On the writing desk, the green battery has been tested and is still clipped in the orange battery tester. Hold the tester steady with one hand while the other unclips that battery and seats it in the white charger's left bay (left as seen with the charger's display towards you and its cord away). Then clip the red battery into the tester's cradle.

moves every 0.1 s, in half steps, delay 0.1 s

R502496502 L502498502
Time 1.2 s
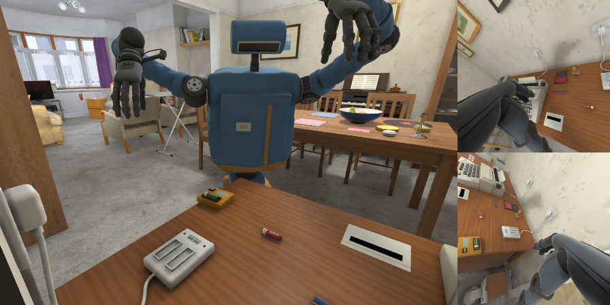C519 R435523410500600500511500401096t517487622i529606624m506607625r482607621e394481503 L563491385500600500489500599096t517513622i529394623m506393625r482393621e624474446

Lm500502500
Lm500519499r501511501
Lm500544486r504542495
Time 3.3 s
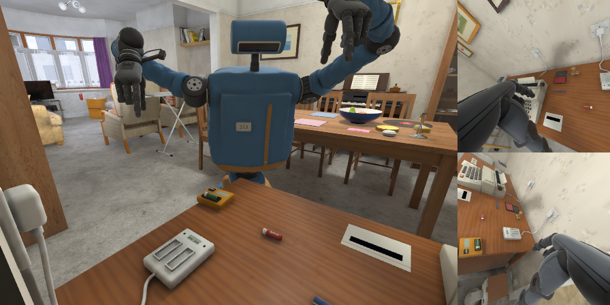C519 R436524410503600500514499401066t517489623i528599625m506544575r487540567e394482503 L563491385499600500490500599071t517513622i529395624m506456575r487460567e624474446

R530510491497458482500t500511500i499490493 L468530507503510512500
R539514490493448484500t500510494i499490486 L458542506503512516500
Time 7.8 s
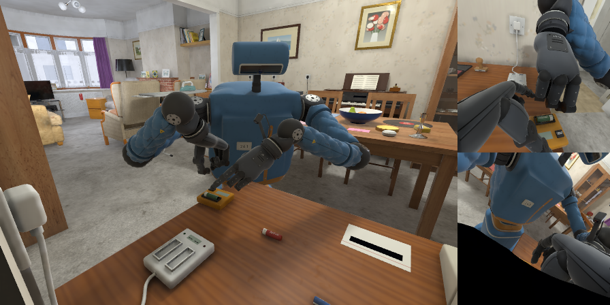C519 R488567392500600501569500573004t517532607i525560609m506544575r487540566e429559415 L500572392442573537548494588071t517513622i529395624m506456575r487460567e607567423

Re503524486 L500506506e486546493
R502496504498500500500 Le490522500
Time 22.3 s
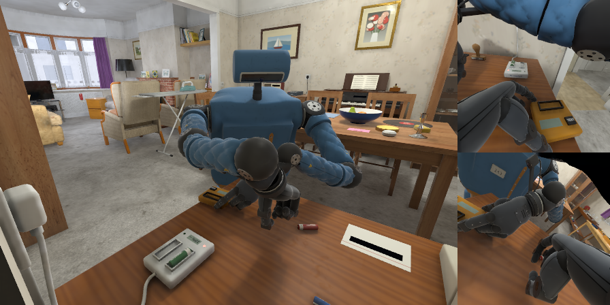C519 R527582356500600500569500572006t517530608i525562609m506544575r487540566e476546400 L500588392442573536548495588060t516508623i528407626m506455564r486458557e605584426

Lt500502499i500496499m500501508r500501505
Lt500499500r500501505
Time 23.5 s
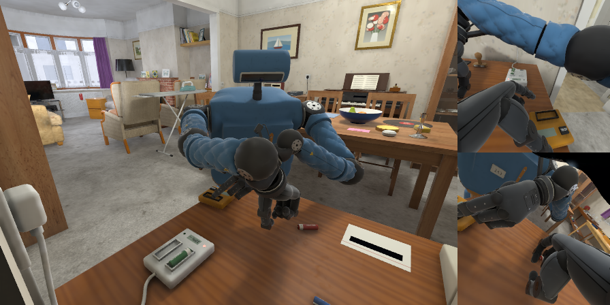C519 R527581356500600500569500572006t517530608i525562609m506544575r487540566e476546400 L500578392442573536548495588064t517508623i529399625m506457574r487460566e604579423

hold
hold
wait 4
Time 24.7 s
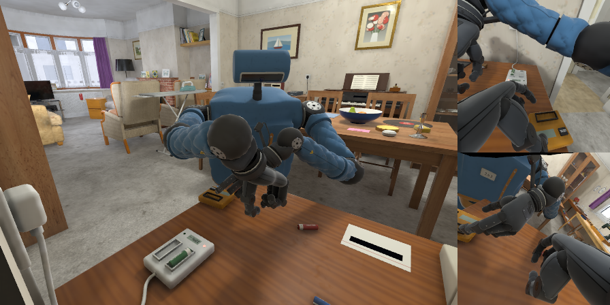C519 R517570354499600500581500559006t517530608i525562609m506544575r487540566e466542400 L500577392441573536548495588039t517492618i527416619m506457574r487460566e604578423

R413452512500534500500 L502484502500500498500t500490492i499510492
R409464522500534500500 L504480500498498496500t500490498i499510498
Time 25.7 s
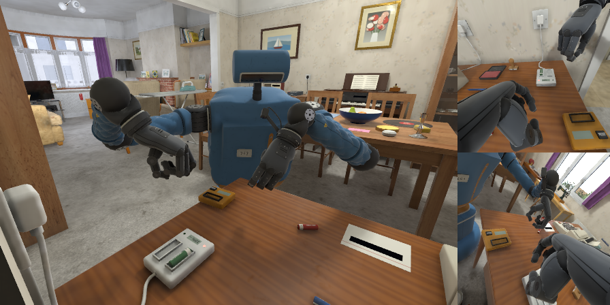C519 R465558368500600500600500496006t517530608i525562609m506544575r487540566e411545422 L519569381459589519525491596007t518472607i525440607m506457574r487460566e610564418

R419488530500528500500 L572496463493480472500t501488496i499510495m500500497r500500497e522462499
R431490527500522500500 L570496463493480474500t500499500i500501500m500499500r500500499e520462499
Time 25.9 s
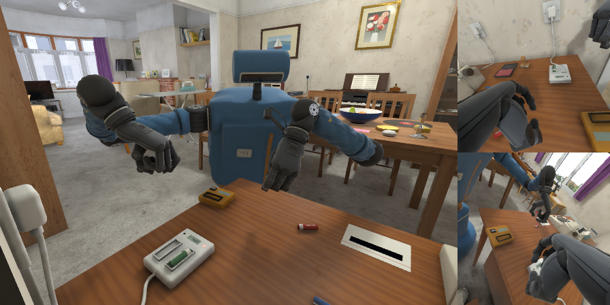C519 R455557372500600500599500484006t517530608i525562609m506544575r487540566e404545431 L527569376467593514516491598005t518470607i525440608m506457575r487460567e613560418

R455492520500512500500 L568498463491478474500i500495502m500500501r500500501
R477494511 L568506465493478472500r500500502
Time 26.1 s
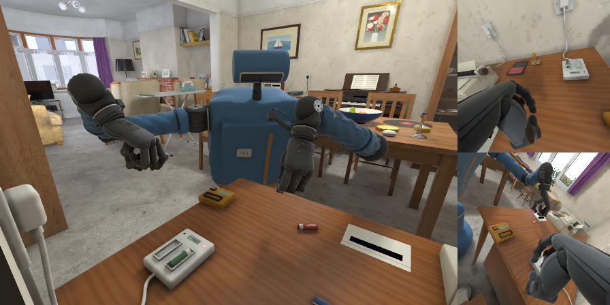C519 R448556375500600499597500477006t517530608i525562609m506544575r487540566e399544437 L535569372476597509507493599000t518466606i525444606m506456574r487460565e615555418

L566516467493480472500
L556526469493480474500t500501501
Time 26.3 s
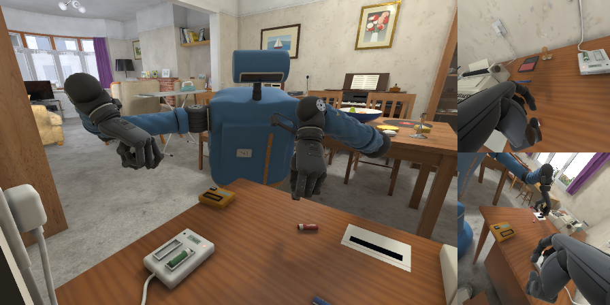C519 R446556375500600499597500476006t517530608i525562609m506544575r487540566e397544440 L543571367486599505498495600006t517469607i525438609m506456575r487460567e617552418

L537534480495484480500
L518536493495490486500
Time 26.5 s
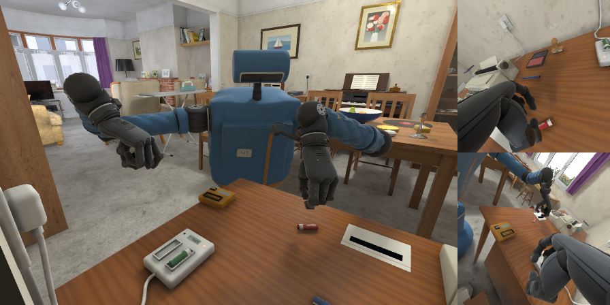C519 R446556375500600500597500477006t517530608i525562609m506544575r487540566e397544440 L549574363495600502490498600006t517470607i525437609m506456575r487460567e617552418

L506530500496494492500
L500518502
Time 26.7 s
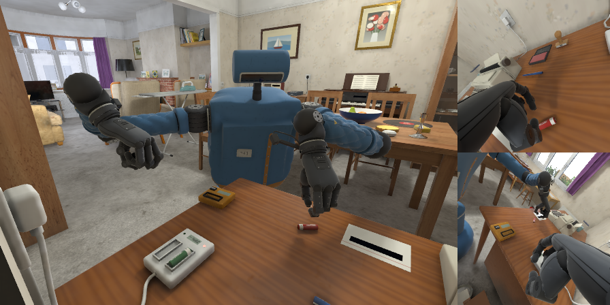C519 R446556375500600500597500477006t517530608i525562609m506544575r487540566e397544439 L550579363499600500487500599007t517470608i525437609m506456575r487460567e617553418

R500496502 L500508502
L502504502
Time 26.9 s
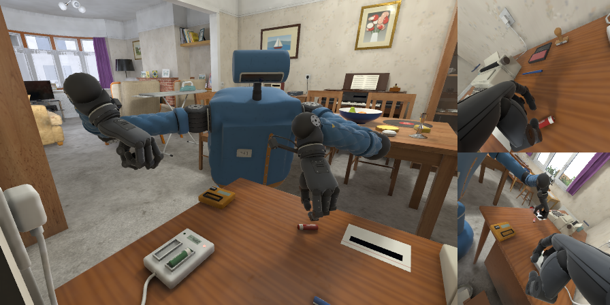C519 R446556375500600500597500477006t517530608i525562609m506544575r487540566e398544439 L550581363500600500487500599007t517470608i525437609m506456575r487460567e617554418

hold
hold
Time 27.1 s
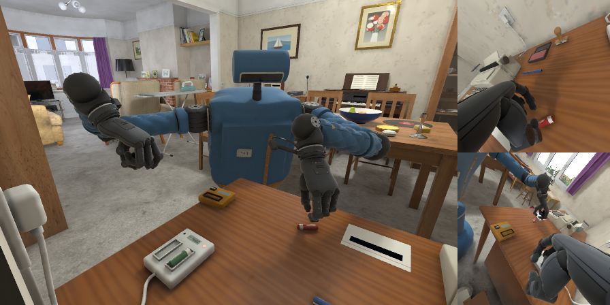C519 R446556375500600500597500477006t517530608i525562609m506544575r487540566e398544439 L550581363500600500487500599007t517470608i525437609m506456575r487460567e617554418

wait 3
R504498500
R506498500
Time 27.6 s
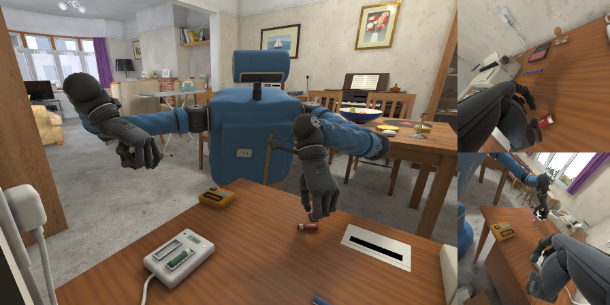C519 R446556375500600500597500477006t517530608i525562609m506544575r487540566e398544439 L550581363500600500487500599007t517470608i525437609m506456575r487460567e617554418

hold
hold
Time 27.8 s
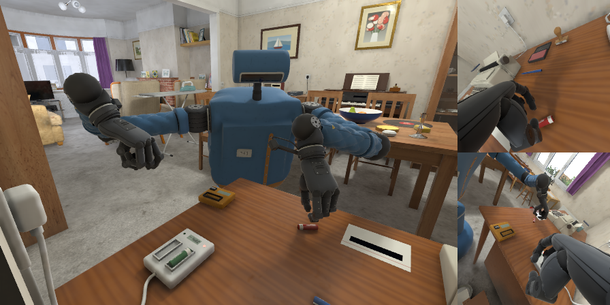C519 R447556375500600500597500477006t517530608i525562609m506544575r487540566e398544439 L550581363500600500487500599007t517470608i525437609m506456575r487460567e617554418

hold
L502504504
L502514504
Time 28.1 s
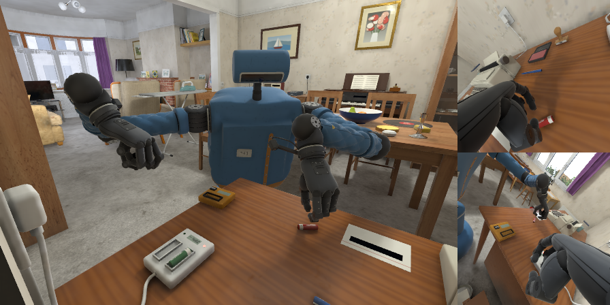C519 R447556375500600500597500477006t517530608i525562609m506544575r487540566e398544439 L550581363500600500487500599007t517470608i525437609m506456575r487460567e617554418

L504530504
L504540504502498500500e504518506
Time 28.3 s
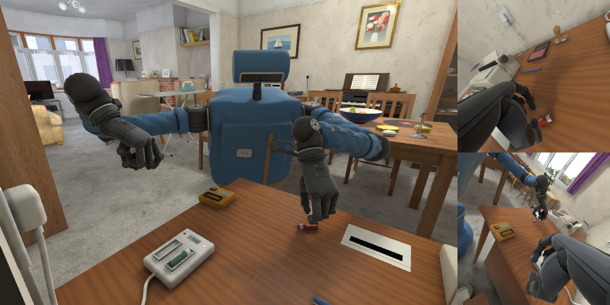C519 R447556375500600500597500477006t517530608i525562609m506544575r487540566e398544439 L550584363500600500487500599007t517470608i525437609m506456575r487460567e617555419

L504536504
L502522502500500500500
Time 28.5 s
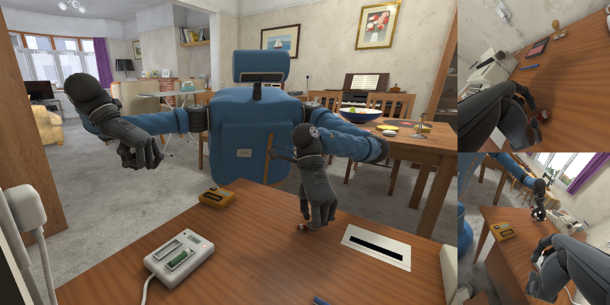C519 R447556375500600500597500477006t517530608i525562609m506544575r487540566e398544439 L551589363500600501486499599007t517470608i525437609m506456575r487460567e618557419

L502512502
L502504502
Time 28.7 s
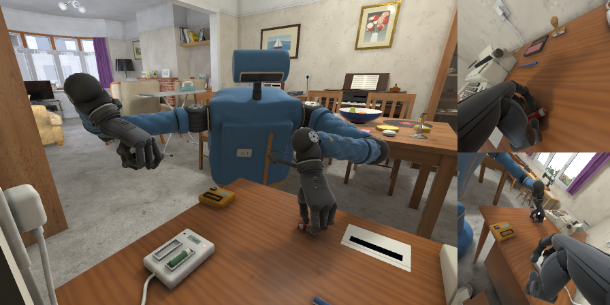C519 R447556375500600500597500477006t517530608i525562609m506544575r487540566e398544439 L551591363500600501486499599007t517470608i525437609m506456575r487460567e618559420

hold
L500498502
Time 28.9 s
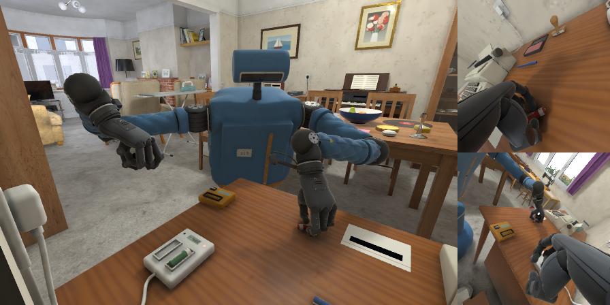C519 R446556375500600500597500477006t517530608i525562609m506544575r487540566e398544439 L551592363500600501486499599007t517470608i525437609m506456575r487460567e618559420

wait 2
Lt500497500i500503500
Lt500495500i500505500
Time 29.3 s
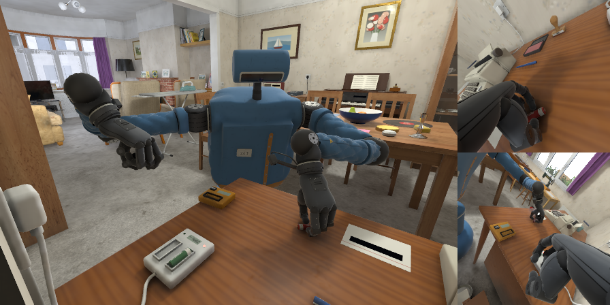C519 R446556375500600500597500477006t517530608i525562609m506544575r487540566e398544439 L551592363500600501486499599006t517470608i525437609m506456575r487460567e618559420

Lt500495500
Li500505500
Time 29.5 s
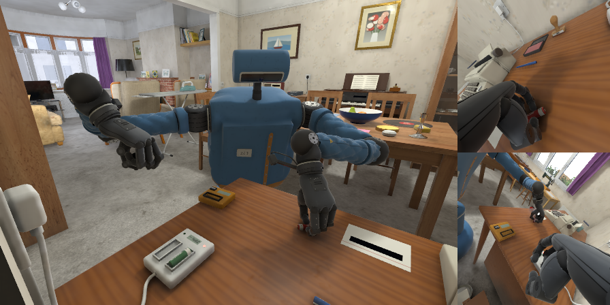C519 R446556375500600500597500477006t517530608i525562609m506544575r487540566e398544439 L551592363500600501486499599002t517467608i525440609m506456575r487460567e618559420

Lt500501499i500501499
Lt501499498i500503498m500500498r500500498
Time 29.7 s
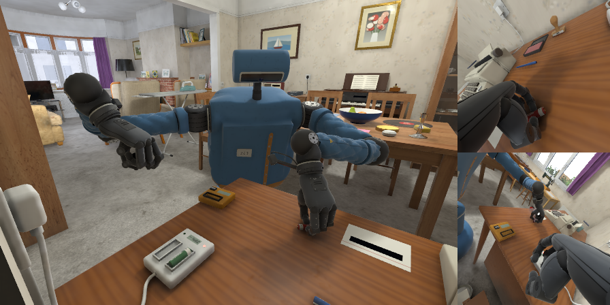C519 R446556375500600500597500477006t517530608i525562609m506544575r487540566e398544439 L551592363500600501486500599001t517466608i525442609m506456575r487460567e618559420

Lt501498498m500500497r500500497
Lt501496499i500503499
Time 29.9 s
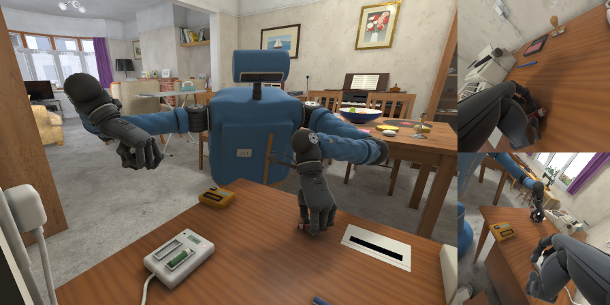C519 R446556375500600500597500477006t517530608i525562609m506544575r487540566e398544439 L551592363500600501486499599001t517467607i525442608m506456575r487460567e618559420

Lm500500497r500500497
Lt500497499m500500497r500500497
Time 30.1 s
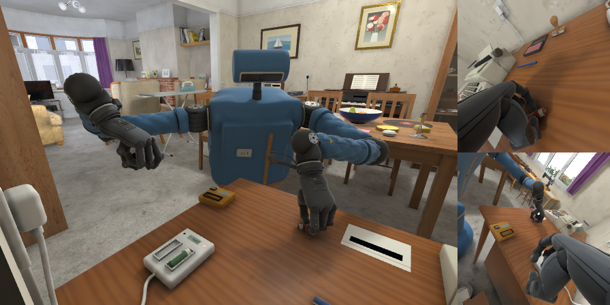C519 R447556375500600500597500477006t517530608i525562609m506544575r487540566e398544439 L551592363500600501486499599001t518466607i525442608m506456572r487460564e618559420

Lt500497499i500504499m500500497
Lm500500497r500500497
